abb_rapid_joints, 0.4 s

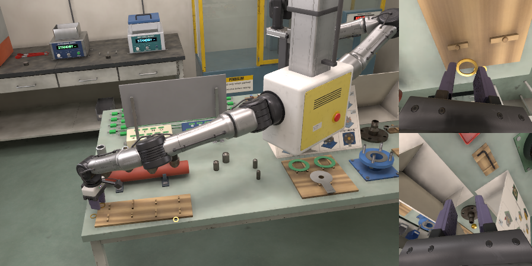R joints 17 117 -16 135 -69 74 2, 299 -420 310, 0 0 -100, 52 -85 0, 34. L joints 68 76 -95 56 101 -65 15, 417 729 44, 1 0 -100, -60 80 -1, 32. Torso joints 340. Base. Camera -836 1116 1045, 70 -51 -50, -61 -79 -6
T_ROB_R: MoveAbsJ [17.4,116.9,-16.5,134.8,-69.3,74.1,2.3], vmax, fine, tool0;
T_ROB_R: g_MoveTo 33.7;
T_ROB_L: MoveAbsJ [67.8,75.8,-95.2,55.8,101.5,-64.6,14.8], vmax, fine, tool0;
T_ROB_L: g_MoveTo 32.2;
Set_torso [340.4];
Set_base [0.0,0.0,0.0];

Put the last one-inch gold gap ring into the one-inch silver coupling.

T_ROB_R: MoveAbsJ [17.3,116.9,-16.4,134.8,-69.4,74.1,2.3], vmax, fine, tool0;
T_ROB_L: MoveAbsJ [75.2,82.0,-91.4,76.2,92.3,-73.9,22.0], vmax, fine, tool0;
T_ROB_L: g_MoveTo 28.3;
Set_base [-0.1,0.0,0.0];
